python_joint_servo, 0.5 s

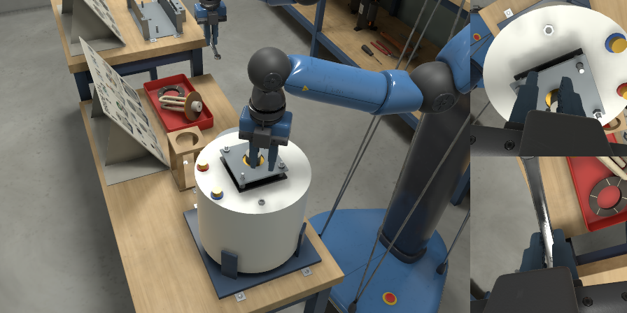R joints 63 25 66 0 -91 -136, 309 -663 930, -1 0 -100, 95 -30 0, 13. L joints -25 29 78 0 -108 71, 551 -9 1037, 0 0 -100, 72 -70 0, 26. Torso joints 836. Base. Camera 955 526 1691, -38 -61 -69, -85 52 1
right.servo_j([1.096, 0.429, 1.158, -0.005, -1.588, -2.365])
right.gripper.move(0.013)
left.servo_j([-0.444, 0.507, 1.366, 0.001, -1.878, 1.241])
left.gripper.move(0.026)
torso.move(0.836)
base.move(0.000, 0.000, 0.000)

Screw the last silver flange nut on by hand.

right.servo_j([1.096, 0.428, 1.159, -0.005, -1.589, -2.365])
right.gripper.move(0.000)
left.servo_j([-0.387, 0.515, 1.304, 0.003, -1.819, 2.325])
